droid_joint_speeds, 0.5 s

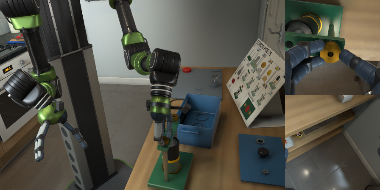R joints 34 -11 135 41 -105 53, 455 -357 213, 67 -24 -71, 1 -95 32, 126, tips 0 -75 146, 12 74 147, -12 74 147. L joints -27 38 73 22 -77 146, 644 -116 201, 1 0 -100, 46 -89 0, 18, tips 0 18 143, 12 -19 145, -12 -17 145. Torso joints 708. Base. Camera 1102 -579 707, -67 58 -47, 69 72 -9

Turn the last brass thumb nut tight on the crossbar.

[0.00, 0.00, 0.00, 0.00, 0.00, 0.00, 0.00, 0.000, 0.000, 0.000, 0.000, 0.000, 0.000, 0.000, 0.000, 0.000, 0.00, 0.00, 0.00, 0.00, 0.00, 0.00, 0.80, 0.000, 0.054, 0.023, 0.000, -0.050, 0.017, 0.000, -0.046, 0.015, 0.000, 0.000, 0.000, 0.000]
